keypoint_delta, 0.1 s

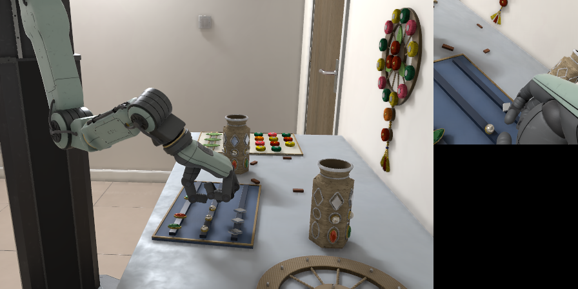R -9 392 843, 1 100 7, 100 -2 8, 6, tips 23 38 128, 24 74 131, 8 53 90, -14 48 80. Camera 431, 0 29 96, 100 -1 0

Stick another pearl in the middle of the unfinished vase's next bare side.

R501503506504500501495500500t500500500i500500500m499500500r500500500
